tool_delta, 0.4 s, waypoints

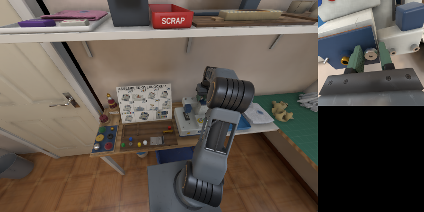R 295 500 546, 0 100 0, -100 0 -5, 34. Base. Camera 749, 0 73 68, 100 0 0

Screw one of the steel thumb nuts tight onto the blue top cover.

R500500500500500399500 B500500500
